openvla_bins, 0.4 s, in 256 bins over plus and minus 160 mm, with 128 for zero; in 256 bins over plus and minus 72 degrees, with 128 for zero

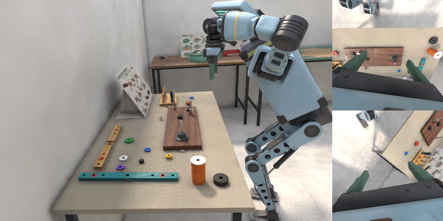R 384 -416 1852, -16 99 2, -59 -8 -80, 110. L 216 -169 1126, 7 92 38, -29 39 -88, 110. Base. Camera 617, -7 -92 -38

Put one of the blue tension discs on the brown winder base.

85 159 113 119 124 124 255 128 128 128 128 128 128 255 128 128 128
